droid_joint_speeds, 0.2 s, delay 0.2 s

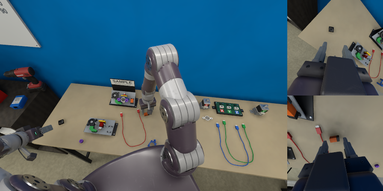R joints 3 35 18 113 3 15 0, 400 -205 49, -1 1 -100, -9 -100 -1, 51. L joints 42 2 54 95 78 34 -109, 431 359 152, 59 -20 -78, -4 -98 22, 53. Torso joints 783. Base. Camera 12 -27 772, 57 -22 -79, -37 -93 0

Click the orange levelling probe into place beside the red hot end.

[0.00, 0.01, 0.00, 0.00, -0.01, 0.00, 0.00, 0.46, 0.00, 0.00, 0.00, 0.00, 0.00, 0.00, 0.00, 0.44, 0.000, 0.000, 0.000, 0.00]
